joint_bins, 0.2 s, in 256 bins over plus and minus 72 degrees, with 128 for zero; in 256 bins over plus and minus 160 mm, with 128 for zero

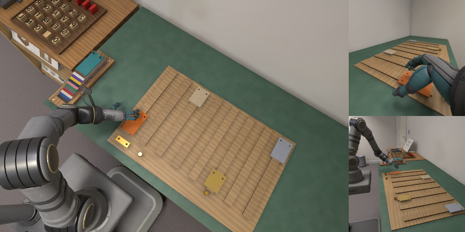R joints -27 16 20 133 101 -68 20, 419 117 917, 71 3 -70, 14 -98 10, 66, tips 13 0 105, 18 78 106, 3 79 105. Torso joints 512. Base. Camera 246 -186 1702, 30 17 -94, 58 -81 4

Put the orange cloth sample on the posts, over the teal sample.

130 129 125 135 120 131 137 208 128 128 128 128 128 128 128 128 128 128 128 128 128
